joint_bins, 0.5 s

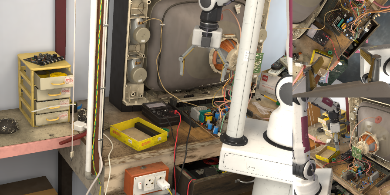R joints -64 5 123 -1 51 60, 183 329 994, 2 1 -100, 8 -100 -1, 134. Camera -1488 104 1556, 90 23 -37, 27 -96 7

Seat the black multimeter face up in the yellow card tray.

122 167 121 109 80 89 225
